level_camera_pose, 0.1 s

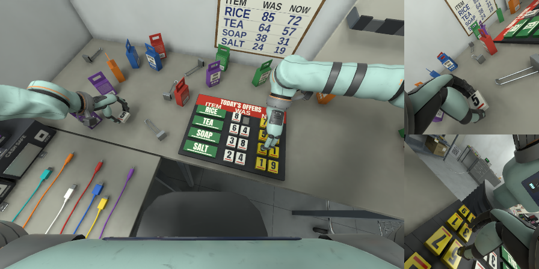R 210 455 210, -1 100 -5, -26 -5 -97, 42, tips 11 13 105, 17 67 105, 4 67 106. L -283 453 302, 12 99 -5, -36 0 -93, 33, tips 13 -16 104, 18 -61 105, 3 -62 105. Base. Head 0 54. Camera 501, 0 89 45, 100 0 0
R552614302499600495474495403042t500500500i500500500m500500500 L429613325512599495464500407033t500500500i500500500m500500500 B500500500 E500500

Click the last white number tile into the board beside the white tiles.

R558610302499600496474496403043t502499500 L440607325512599495465500406018t502478494i499515496m500508498
